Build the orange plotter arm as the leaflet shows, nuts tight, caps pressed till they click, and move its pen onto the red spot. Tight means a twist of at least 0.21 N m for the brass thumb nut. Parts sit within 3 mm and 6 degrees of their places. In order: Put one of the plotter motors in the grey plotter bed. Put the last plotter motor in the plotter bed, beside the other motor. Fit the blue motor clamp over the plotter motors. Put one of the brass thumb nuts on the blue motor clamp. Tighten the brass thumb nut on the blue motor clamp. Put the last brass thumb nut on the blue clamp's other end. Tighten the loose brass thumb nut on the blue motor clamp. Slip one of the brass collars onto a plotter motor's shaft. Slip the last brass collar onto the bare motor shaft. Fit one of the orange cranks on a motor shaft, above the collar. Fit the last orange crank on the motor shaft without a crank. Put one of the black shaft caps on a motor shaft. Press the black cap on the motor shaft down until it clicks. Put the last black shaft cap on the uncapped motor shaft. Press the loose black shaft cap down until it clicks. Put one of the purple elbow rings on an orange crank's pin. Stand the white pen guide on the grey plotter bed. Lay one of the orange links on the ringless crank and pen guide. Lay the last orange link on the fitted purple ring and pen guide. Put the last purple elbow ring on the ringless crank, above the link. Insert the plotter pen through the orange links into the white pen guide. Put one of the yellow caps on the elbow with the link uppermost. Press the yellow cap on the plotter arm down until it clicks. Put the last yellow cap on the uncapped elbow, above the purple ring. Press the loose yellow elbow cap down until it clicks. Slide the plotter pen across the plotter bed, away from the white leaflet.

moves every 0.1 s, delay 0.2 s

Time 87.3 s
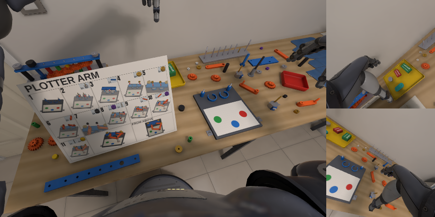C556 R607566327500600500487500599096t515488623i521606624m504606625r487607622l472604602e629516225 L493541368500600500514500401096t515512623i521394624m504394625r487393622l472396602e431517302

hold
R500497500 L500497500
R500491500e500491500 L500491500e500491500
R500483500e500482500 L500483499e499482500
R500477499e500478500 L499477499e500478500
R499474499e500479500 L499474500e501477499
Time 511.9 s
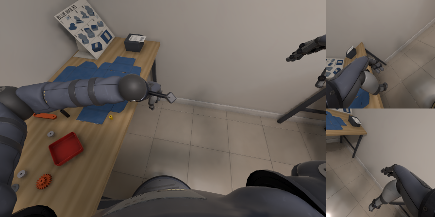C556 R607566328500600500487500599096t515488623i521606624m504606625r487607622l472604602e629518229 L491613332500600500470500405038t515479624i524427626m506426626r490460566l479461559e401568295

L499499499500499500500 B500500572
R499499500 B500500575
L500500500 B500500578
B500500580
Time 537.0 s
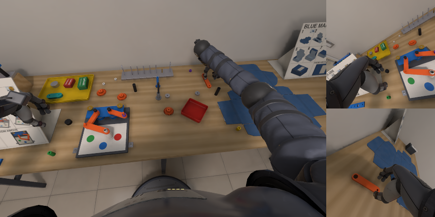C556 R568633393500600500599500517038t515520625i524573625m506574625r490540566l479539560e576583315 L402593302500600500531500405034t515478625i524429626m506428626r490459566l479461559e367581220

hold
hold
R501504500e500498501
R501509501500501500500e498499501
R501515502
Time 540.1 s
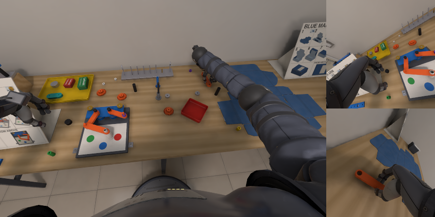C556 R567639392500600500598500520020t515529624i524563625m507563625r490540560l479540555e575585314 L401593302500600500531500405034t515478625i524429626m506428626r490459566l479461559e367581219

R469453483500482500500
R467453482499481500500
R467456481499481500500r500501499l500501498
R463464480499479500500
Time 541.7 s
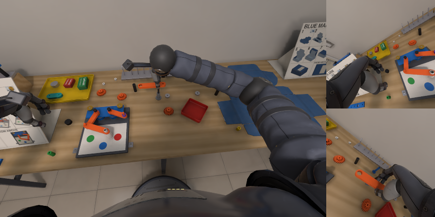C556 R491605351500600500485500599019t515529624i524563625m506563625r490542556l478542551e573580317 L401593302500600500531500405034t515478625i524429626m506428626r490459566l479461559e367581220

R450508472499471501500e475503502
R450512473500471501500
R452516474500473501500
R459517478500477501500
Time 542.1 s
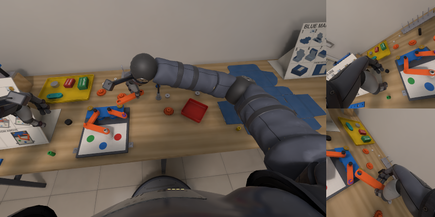C556 R468607338501600500442501582019t515529624i524563625m506563625r490542556l478542551e562580319 L402593302500600500531500405034t515478625i524429626m506428626r490459566l479461559e367581220

R469516483500482501500
R482511490500489501500
R493507497499496501500
R499504500499499501500
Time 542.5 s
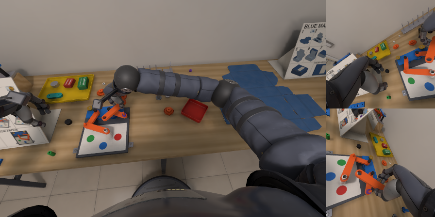C556 R452613330501600500421500561019t515529624i524563625m506563625r490542556l478542551e551583318 L402593302500600500531500405034t515478625i524429626m506428626r490459566l479461559e368581220

hold
hold
hold
hold
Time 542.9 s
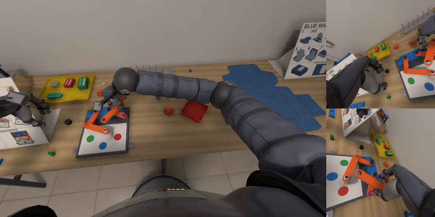C556 R450615329500600500418500557019t515529624i524563625m506563625r490542556l478542551e550584317 L401593302500600500531500405034t515478625i524429626m506428626r490459566l479461559e367581220

R501501496499500501500
R502502492498500502500
R502503488497500503500
R502505487497500503500
R502508490498499502500
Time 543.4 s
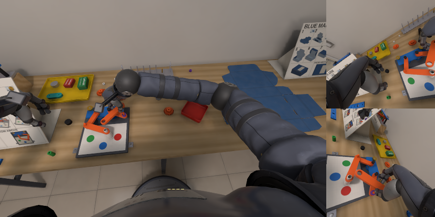C556 R451616326498600498418499557019t515529624i524563625m506563625r490542556l478542551e551585317 L402593302500600500531500405034t515478625i524429626m506428626r490459566l479461559e367581220

R502509495
R501508498499500501500
R500506499
R500504500
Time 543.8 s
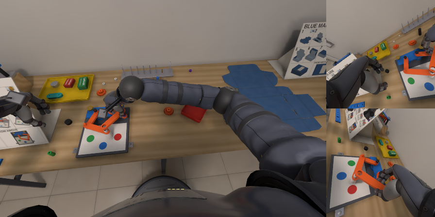C556 R451620323495600495418499557019t515529624i524563625m506563625r490542556l478542551e553588315 L401593302500600500531500405034t515478625i524429626m506428626r490459566l479461559e367581220

R500503500
hold
hold
R500500499
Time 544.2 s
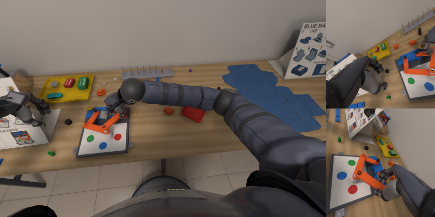C556 R451621323494600495418499557019t515529624i524563625m506563625r490542556l478542551e553590314 L402593302500600500531500405034t515478625i524429626m506428626r490459566l479461559e367581220

R500501499
R501501499t500513496r500501500
hold
R501500501
R500501502
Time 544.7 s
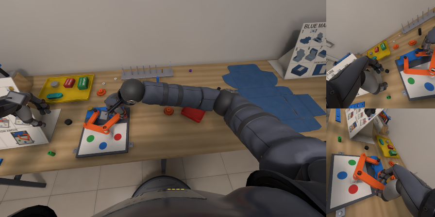C556 R451622322494600495418499557019t515529624i524563625m506563625r490543556l478542551e554590314 L402593302500600500531500405034t515478625i524429626m506428626r490459566l479461559e367581220

R499501501
R498501499
R500502499e500497501
R501502499
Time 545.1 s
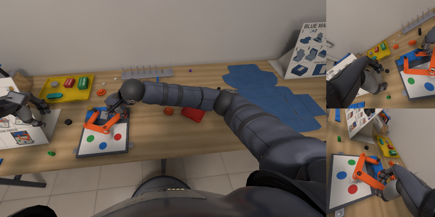C556 R451622323494600494418499557020t514529624i524563625m506563625r490543556l478542551e553590314 L401593302500600500531500405034t515478625i524429626m506428626r490459566l479461559e367581220

R501501500
hold
hold
R499500499500501500500
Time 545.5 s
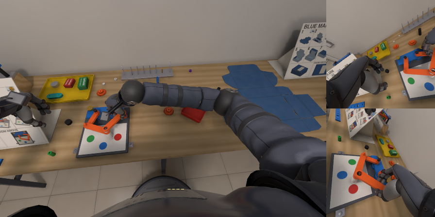C556 R451623322494600494418499557020t514529624i524563625m506563625r490543556l478542551e554590314 L401594302500600500531500405034t515478625i524429626m506428626r490459566l479461559e367581219

R499500498
R499499498500501500500
R499499498500502500500
R499500499
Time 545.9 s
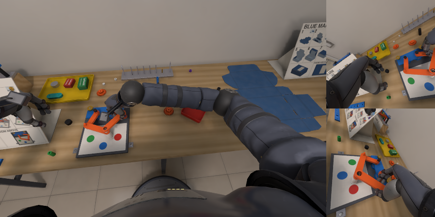C556 R451623322494600494418499558020t514529624i524563625m506563625r490543556l478542551e553590314 L402594302500600500531500405034t515478625i524429626m506428626r490459566l479461559e367581219

R500501500
R500501500
R499501499500499500500
R499501499500500500500
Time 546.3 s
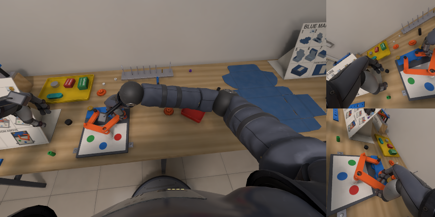C556 R450623322494600495419499559020t514529624i524563625m506563625r490543556l478542551e553590314 L401594302500600500531500405034t515478625i524429626m506428626r490459566l479461559e367581219

R501501499
hold
R501501501
R500501501500499500500
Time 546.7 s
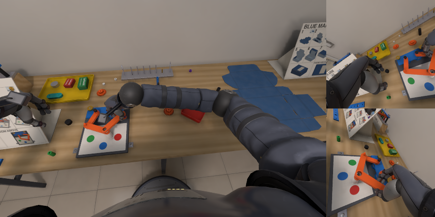C556 R450624321494600495419499559020t514529624i524563625m506563625r490543556l478542551e553591314 L402594302500600500531500405034t515478625i524429626m506428626r490459566l479461559e367581219

hold
R499500500500500500500
R499500500500501500500
R500500499
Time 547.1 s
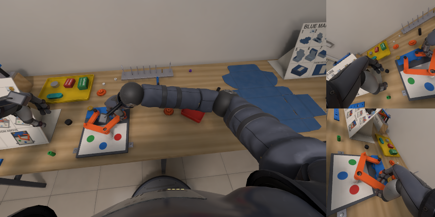C556 R450624322494600495419499558020t514529624i524563625m506563625r490543556l478542551e553591314 L401594302500600500531500405034t515478625i524429626m506428626r490459566l479461559e367581219

R501501499
R501501500500499500500
R501501500t502514497i499492498
R501501501
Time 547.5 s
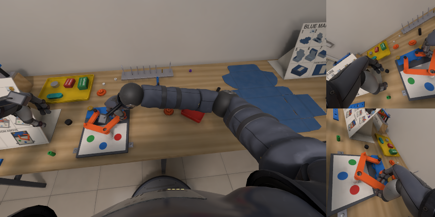C556 R450624321494600495419499559020t514529624i524563625m506563625r490543556l478542551e553591314 L402594302500600500531500405034t515478625i524429626m506428626r490459566l479461559e367581219

R500502500
hold
hold
hold
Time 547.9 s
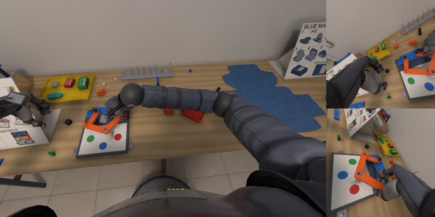C556 R451625322495600495419499558019t515529625i524563625m506563625r490543556l478542551e553591314 L401594302500600500531500405034t515478625i524429626m506428626r490459566l479461559e367581219

R500500500501501500500
R500501500502501499500
R500501499503500498500
R500501499
R500501500501500499500
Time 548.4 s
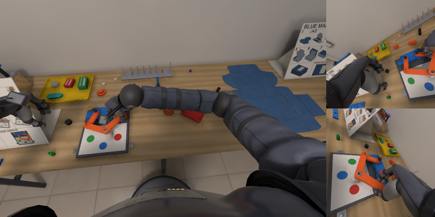C556 R450625322495600496419498559019t515529625i524563625m506563625r490543556l478542551e553591313 L401594302500600500531500405034t515478625i524429626m506428626r490459566l479461559e367581219

hold
hold
Rt501511497i499494498m500495498
R500500500t500504499i500498499m500498499
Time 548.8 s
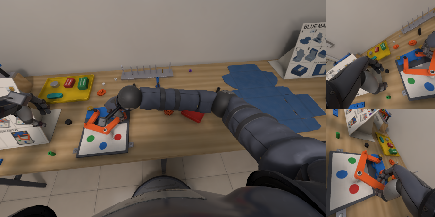C556 R450626322497600498419499559019t515529625i524563625m506563625r490543556l478542551e552591314 L401594302500600500531500405034t515478625i524429626m506428626r490459566l479461559e367581219

Rt500499500i500501500m500501500
Rt500498500i500502500m500502500
Rt500497500i500503500m500503500
Rt500496500i500504500m500504500
Rt500495500i500506500m500506500r500498503l500498504
Rt500497500i500505500r500499503l500499503
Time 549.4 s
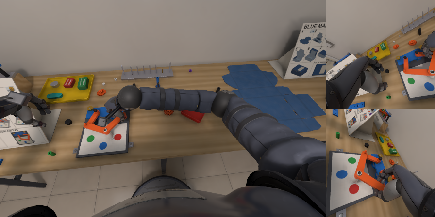C556 R450626322497600498419499559025t514525625i524566625m506566625r490543556l478542551e552591314 L401594302500600500531500405034t515478625i524429626m506428626r490459566l479461559e367581219

Rr500498507l501498506
Rr500500504l501500503
Rt501500500r500500504l500500503
R500497500r500500502l500500502
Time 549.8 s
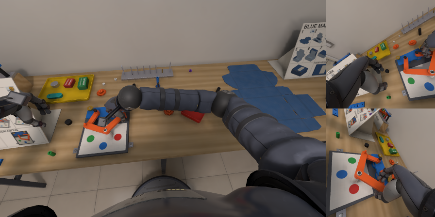C556 R450626322497600498419499559034t514522625i524571625m506571625r490541561l478540556e552591314 L401594302500600500531500405034t515478625i524429626m506428626r490459566l479461559e367581219

R500494500r500500502
R500487500501500499500
R500482500501500498500r500499501l501500501
R499483499501500498500r500499501
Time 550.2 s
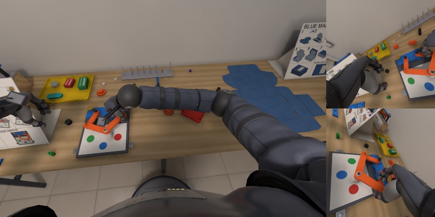C556 R450624322497600498419499559034t515522625i524571625m506571625r490541564l478540558e552590314 L401594302500600500531500405034t515478625i524429626m506428626r490459566l479461559e367581219

R500488499501500498500
R500494500r500500501
R500498500
hold
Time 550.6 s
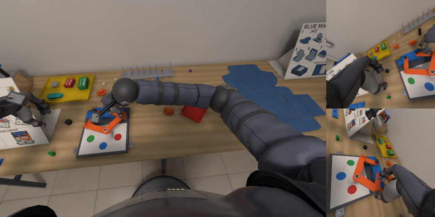C556 R450618321500600500419500559034t515522625i524571625m506571625r490540565l479540559e549587316 L402594302500600500531500405034t515478624i524429626m506428626r490459566l479461559e367581219

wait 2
R506497503t500501500i500499500m500499500
R513495506500502500500
R526495512500505500500t500501500
R539496518500507500500e536496502
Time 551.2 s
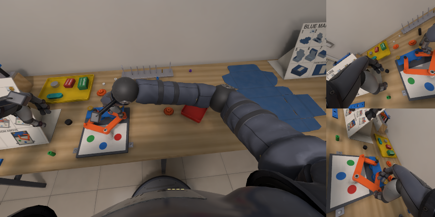C556 R451617322500600500419500559034t515522625i524571625m506571625r490540566l479540559e550586316 L402594302500600500531500405034t515478625i524429626m506428626r490459566l479461559e368581219

R548497522500509500500
R552497524500510500500
R553499523499510500500
R553499524500510500500
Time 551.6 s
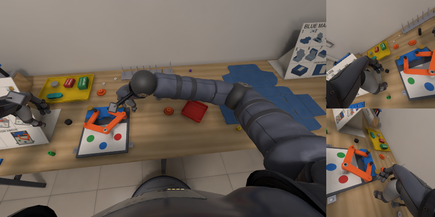C556 R464615328500600500425500566033t515523625i524570625m506570625r490540566l479540559e565585316 L402593302500600500531500405034t515478625i524429626m506428626r490459566l479461559e367581220

R553499524500509499500
R553499524500509499500e542489486
R553498524500510500500
R552498524500510500500
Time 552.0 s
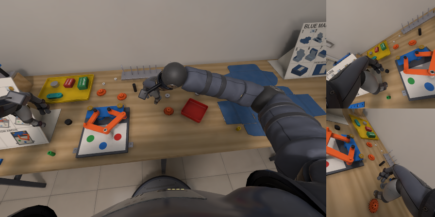C556 R491614340500600500437500578032t515523625i524570625m506570625r490540566l479540559e585584311 L401593302500600500531500405034t515478625i524429626m506428626r490459566l479461559e367581220

R552499524500510499500
R553499525500510499500
R553499524500510500500
R553499524500510500500
